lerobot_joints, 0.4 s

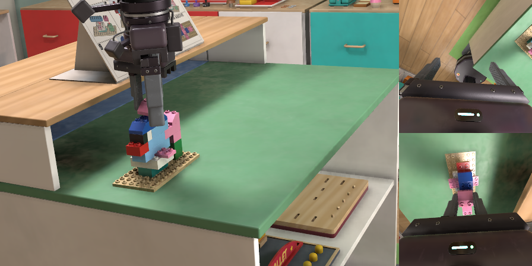R joints 99 -7 -122 48 -74 21 71, 598 -33 149, 7 -13 -99, 96 -27 10, 31. L joints 126 46 -128 98 -76 22 151, 492 282 246, 0 0 -100, 26 -97 0, 110. Torso joints 716. Base. Camera 241 1167 519, 20 -92 -33, -98 -18 -8
{"right_j1.pos": 98.7, "right_j2.pos": -6.8, "right_j3.pos": -122.3, "right_j4.pos": 47.6, "right_j5.pos": -74.4, "right_j6.pos": 21.4, "right_j7.pos": 70.9, "right_grip.pos": 28, "left_j1.pos": 125.6, "left_j2.pos": 46.2, "left_j3.pos": -127.8, "left_j4.pos": 97.6, "left_j5.pos": -76.4, "left_j6.pos": 22.4, "left_j7.pos": 150.9, "left_grip.pos": 100, "t1.pos": 716.4, "forward.pos": 0.0, "left.pos": 0.0, "turn_left.pos": 0.0}

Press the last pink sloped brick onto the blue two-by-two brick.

{"right_j1.pos": 98.3, "right_j2.pos": -7.1, "right_j3.pos": -122.4, "right_j4.pos": 46.8, "right_j5.pos": -74.3, "right_j6.pos": 21.3, "right_j7.pos": 71.2, "right_grip.pos": 0, "left_j1.pos": 125.6, "left_j2.pos": 46.3, "left_j3.pos": -127.8, "left_j4.pos": 97.6, "left_j5.pos": -76.4, "left_j6.pos": 22.4, "left_j7.pos": 150.8, "left_grip.pos": 100, "t1.pos": 716.4, "forward.pos": 0.0, "left.pos": 0.0, "turn_left.pos": 0.0}
